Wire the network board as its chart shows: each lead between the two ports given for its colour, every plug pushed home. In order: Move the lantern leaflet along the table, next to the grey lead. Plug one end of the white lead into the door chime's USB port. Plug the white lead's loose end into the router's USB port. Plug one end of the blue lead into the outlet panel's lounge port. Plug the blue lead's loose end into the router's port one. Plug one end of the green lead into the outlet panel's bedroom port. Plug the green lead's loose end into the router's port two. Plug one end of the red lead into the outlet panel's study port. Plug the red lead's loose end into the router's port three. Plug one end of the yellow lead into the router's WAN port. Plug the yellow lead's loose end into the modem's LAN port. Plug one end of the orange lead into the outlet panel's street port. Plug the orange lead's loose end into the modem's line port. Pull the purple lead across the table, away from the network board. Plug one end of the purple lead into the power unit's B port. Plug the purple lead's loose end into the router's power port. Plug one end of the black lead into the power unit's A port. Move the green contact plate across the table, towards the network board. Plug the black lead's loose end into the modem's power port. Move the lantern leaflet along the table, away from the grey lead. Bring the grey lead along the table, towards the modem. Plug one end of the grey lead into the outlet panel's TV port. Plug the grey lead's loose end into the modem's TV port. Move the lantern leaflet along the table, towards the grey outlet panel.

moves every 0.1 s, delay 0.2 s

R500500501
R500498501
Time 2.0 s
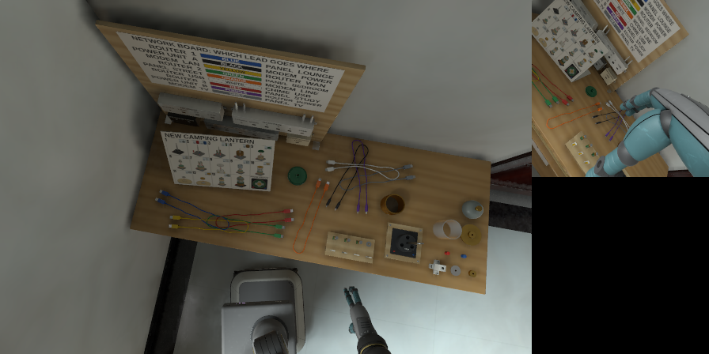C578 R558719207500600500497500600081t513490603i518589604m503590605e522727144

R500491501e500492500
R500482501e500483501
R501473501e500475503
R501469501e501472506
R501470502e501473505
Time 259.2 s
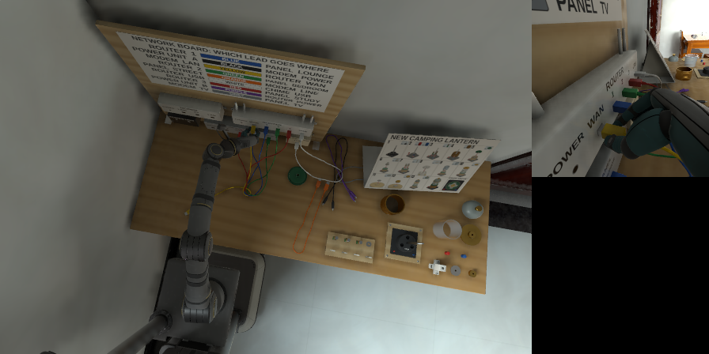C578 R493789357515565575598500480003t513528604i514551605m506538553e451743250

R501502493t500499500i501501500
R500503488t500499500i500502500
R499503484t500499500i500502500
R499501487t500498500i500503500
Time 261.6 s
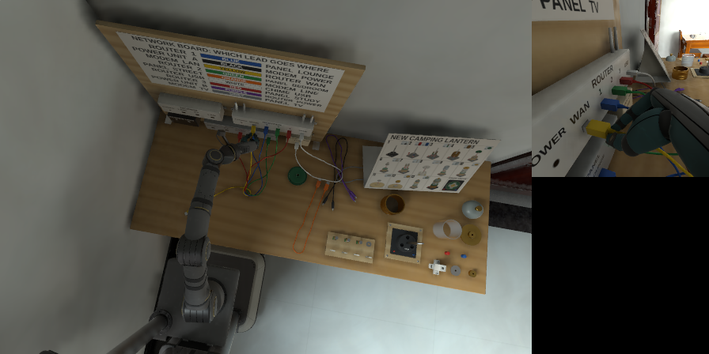C578 R492790352515565575598500480000t512532604i514545605m505536558e450738246

R499500506t502514495i503486494m500500497
R499501508i503486494
R499500509t503513495i503486494m500501498
R499501511
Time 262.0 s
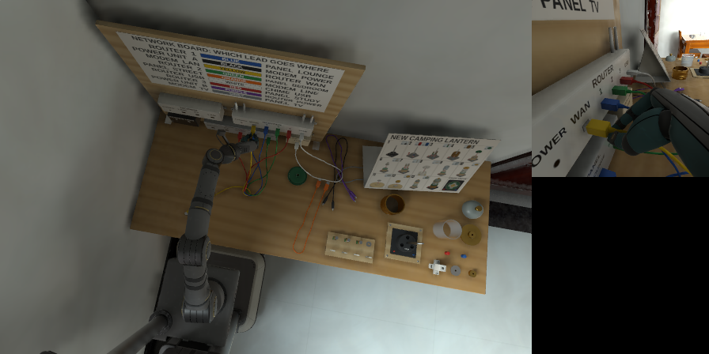C578 R492790353515565575598500480000t512535603i514543604m505537555e450739247

R499500512m500501499
R498501514
hold
hold
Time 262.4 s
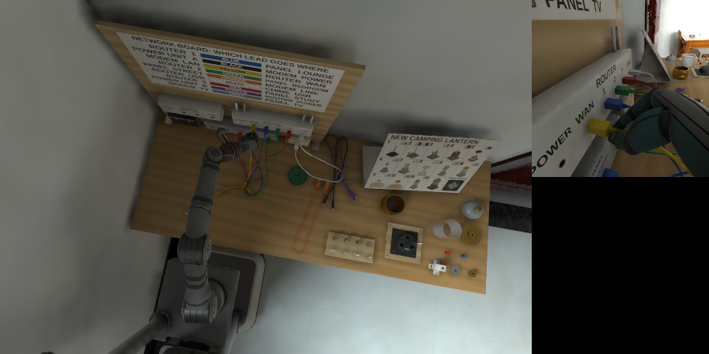C578 R492791354516565574598500480000t512535603i514542604m505538553e450741248

hold
R500500505500499500500
R502500501500500500500t502506497i501492496m500500501
R503500500t502495501i500505500m500499505
R502500499t501487502i498514501m500500506
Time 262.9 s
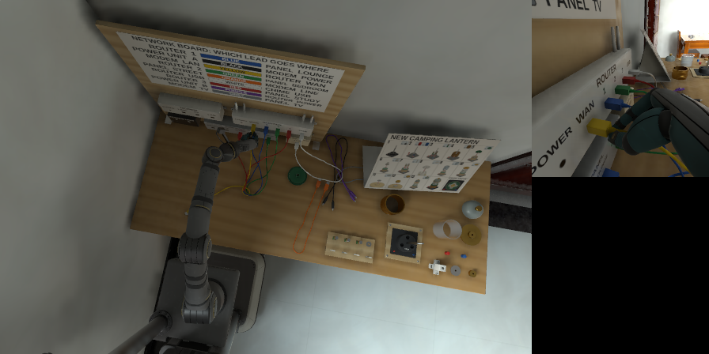C578 R492791354516565574598500479000t511535603i514543604m505538553e451741249

R500497492t501486501i498516501m500499504
R498492482t501487501i499516501m500500502
R495485468t501493500i500507500m500500502
R493479457t500499500i500501500
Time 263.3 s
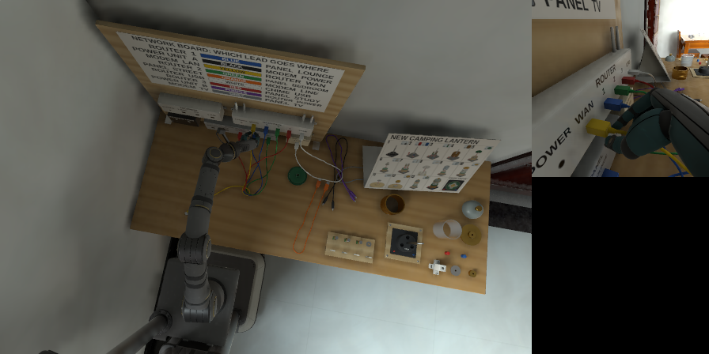C578 R492790354516565574598500479007t512525604i513553605m505537559e450740248

R492477452m500500502
R493477454
R495484467
Rm500500501
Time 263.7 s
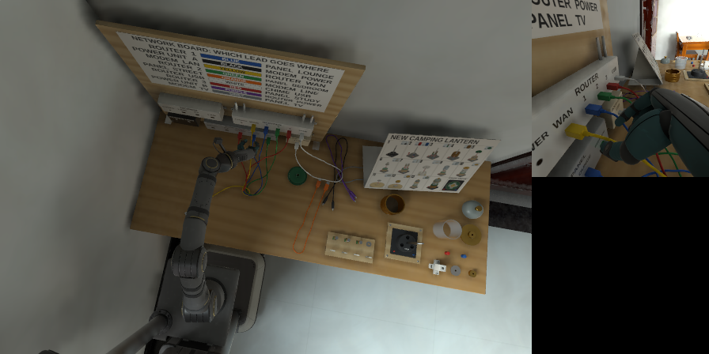C578 R490785342516565575598500480016t513520604i513559605m505537561e449730237

hold
hold
hold
R500493481500500498500
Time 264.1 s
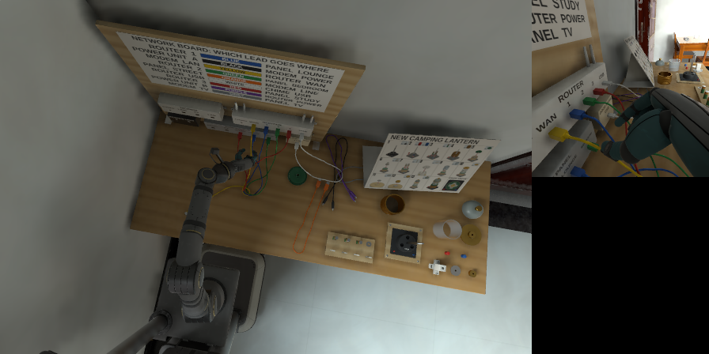C578 R489781333516565575598500479015t513520604i513558605m505537562e448725229

R500486465501500495500
R506479464504499489500
R513477480506498483500
R517477500508496480500
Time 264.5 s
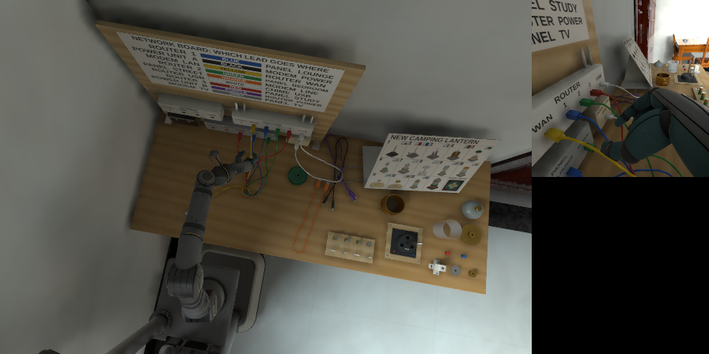C578 R489779329517564575598498479015t513520604i513558605m505537562e448723225

R516476511508495478500
R512476516509493479500
R508476517509491479500
R503478518510489480500
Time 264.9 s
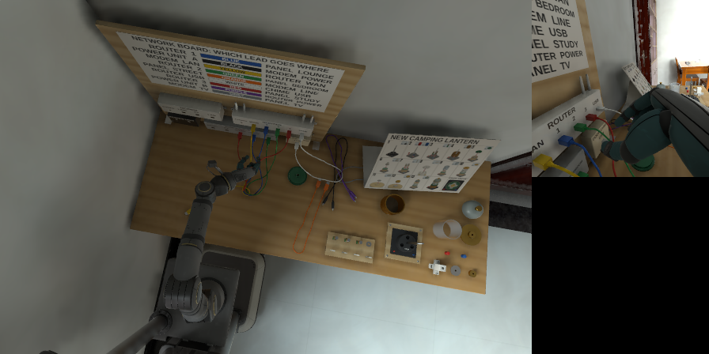C578 R493771325526554580596479482015t513520604i513558605m505537562e448721220

R498480518510488481500
R493482519510486482500
R489483519509484483500
R486486518508483484500
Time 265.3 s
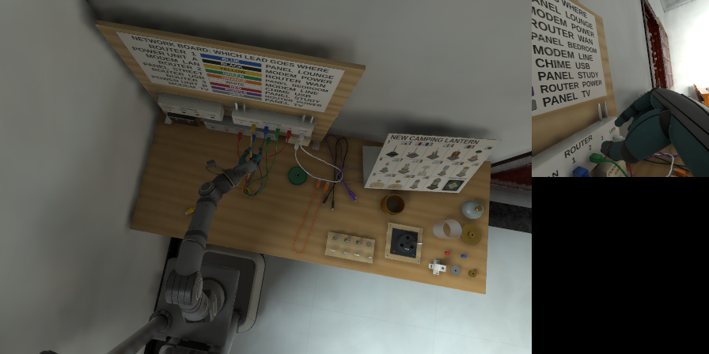C578 R495763331528539588590459489015t513520604i513558605m505537562e448722223

R482489517507482486500
R478493516506481487500
R475496515505479488500
R473499513504478489500
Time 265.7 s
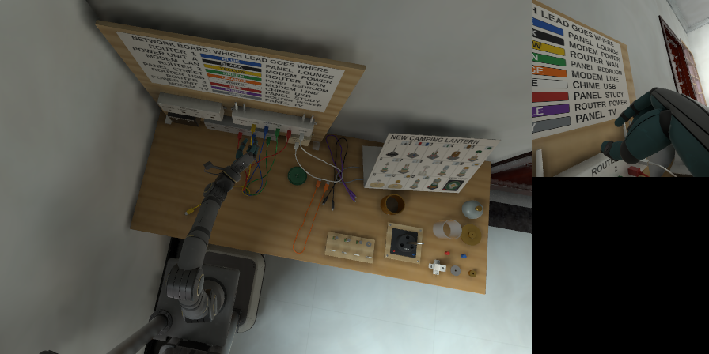C578 R490758337517526595582443501015t513520604i513558605m505537562e448723226

R471502512503478490500
R469506509502477491500
R468509508500477492500
R468513505499476493500
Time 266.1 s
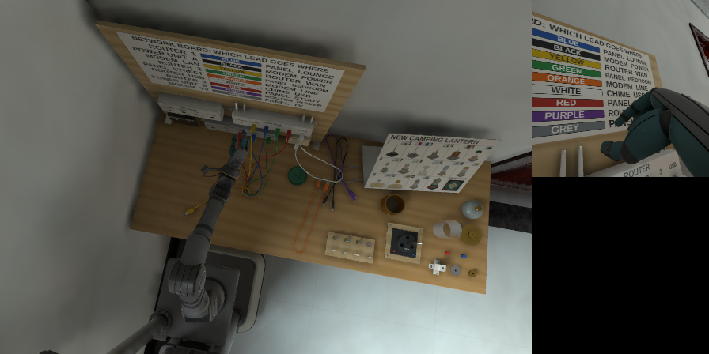C578 R481757342497520598572432516015t513520604i513558605m505537562e450725228

R467515503498476494500
R467518499497476494500e501504507
R468521497495477495500
R468523494494477496500
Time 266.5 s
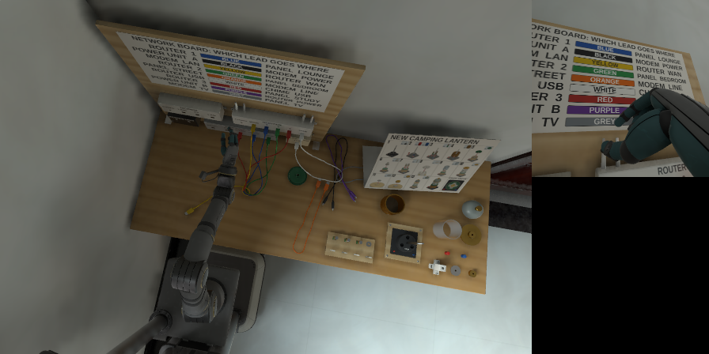C578 R469760344473522594559427534015t513520604i513558605m505537562e451726231

R469525492493477496500
R471526490492477497500
R472528488491477497500
R473529485489478497500
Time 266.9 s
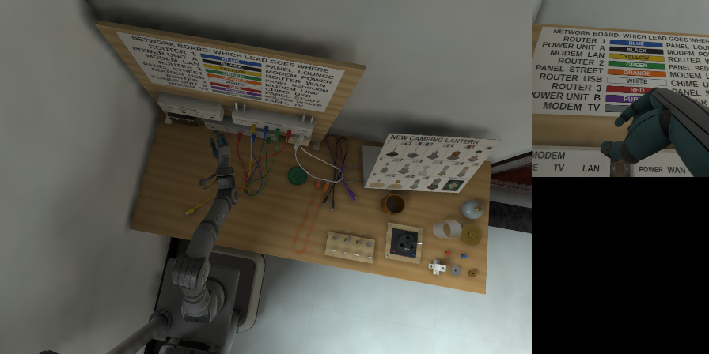C578 R457768343451529582544426552015t513520604i513558605m505537562e451727233

R475531482488478497500
R477531479487479497500
R479531478487479498500
R480532476486480498500
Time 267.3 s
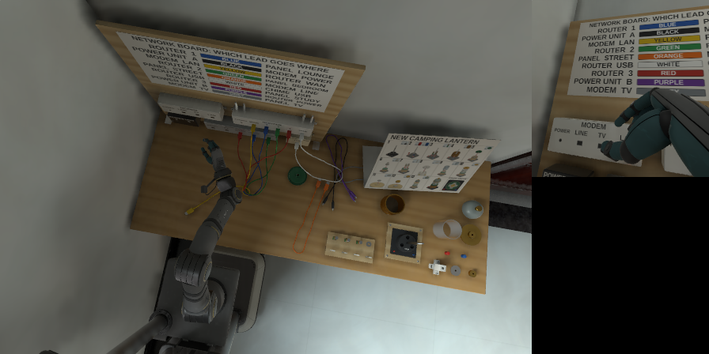C578 R448777338436538566528431567015t513520604i513558605m505537562e453729235

R482532474485480498500
R485532472484481498500
R487532470484482497500
R490532469483482497500
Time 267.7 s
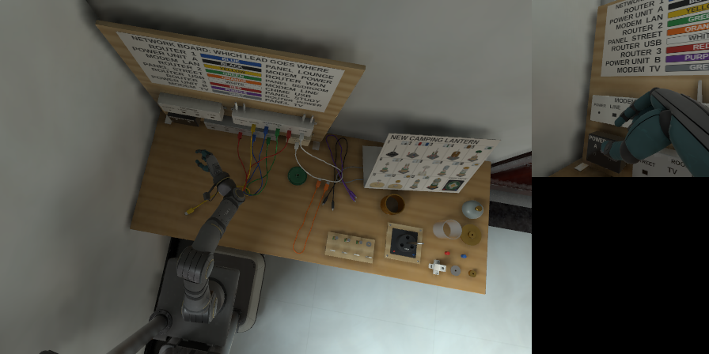C578 R440789329423549540507444582015t513520604i513558605m505537562e454730237

R492531467483483497500
R494530466482483496500
R496530465482484496500
R497530464482484496500
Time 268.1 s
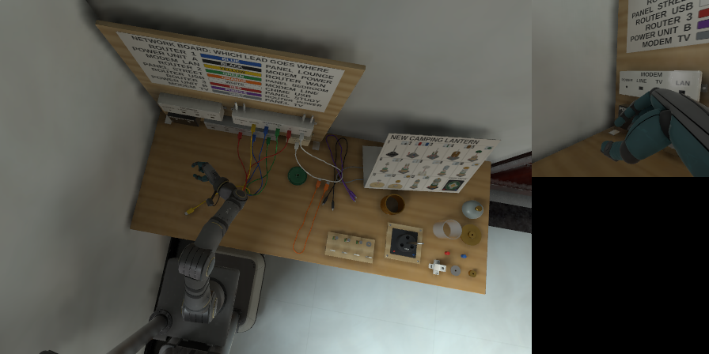C578 R435800318419557514487460591015t513520604i513558605m505537562e454731238

R500530463481485495500
R500533462481485495500
R500537462481486495500e495511513
R497543469486490496500
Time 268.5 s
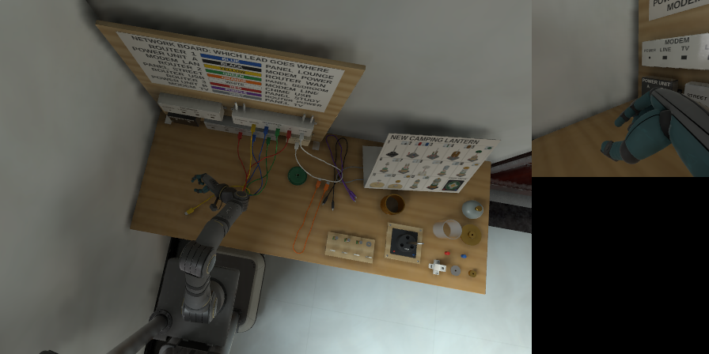C578 R434810305421560487469480593015t513520604i513558605m505537562e455733240

R494545477491493497500
R494534487
hold
hold
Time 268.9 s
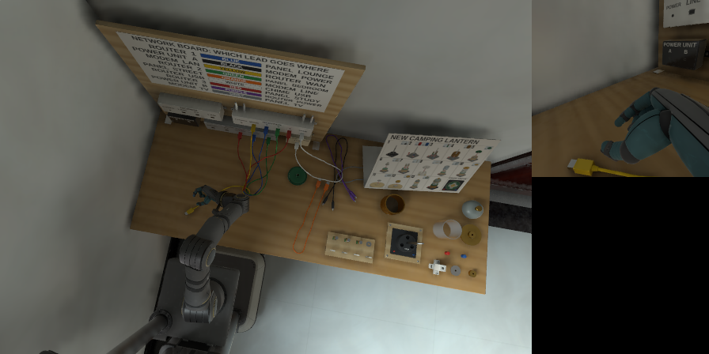C578 R433824293427560467457498590015t513520604i513558605m505537562e454738245

hold
hold
R493505491500495500500i500501500
R486511482500491500500t500505499i500496499
